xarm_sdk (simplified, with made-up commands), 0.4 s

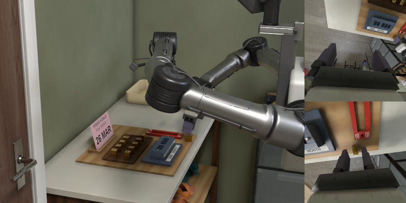R 456 -312 65, 20 -1 -98, -1 -100 0, 34. L 479 3 297, 0 0 -100, 0 -100 0, 94. Camera 91 1529 815, 25 -91 -32, -96 -27 1
right.set_servo_cartesian([456.0, -312.2, 64.5, 179.8, -11.4, -0.7])
right.set_gripper_position(304)
left.set_servo_cartesian([478.8, 2.7, 297.1, 180.0, 0.0, 0.0])
left.set_gripper_position(850)

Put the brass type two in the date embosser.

right.set_servo_cartesian([471.3, -311.5, 64.5, 179.6, 16.4, -1.2])
right.set_gripper_position(271)
left.set_servo_cartesian([479.0, 2.8, 297.3, 180.0, 0.0, 0.0])
